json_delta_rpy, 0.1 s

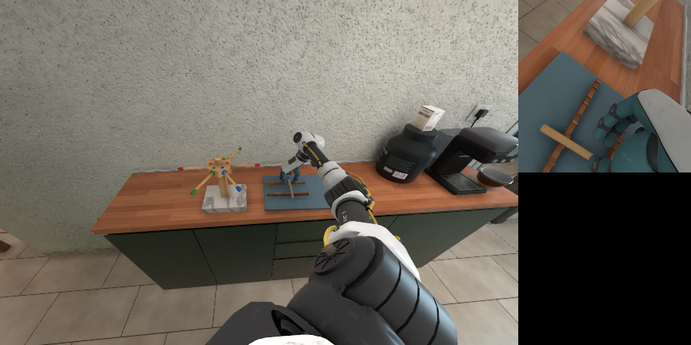R 392 -607 72, -9 -10 -99, 66 74 -14, 16, tips 15 31 125, 24 62 125, 6 62 125, -10 40 66, -21 39 59. Base. Head -44 40. Camera 52 -66 659, 55 -53 -65, -69 -72 0

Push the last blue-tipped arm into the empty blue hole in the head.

{"arm": {"position": {"x": -0.7, "y": -0.2, "z": -6.9}}}
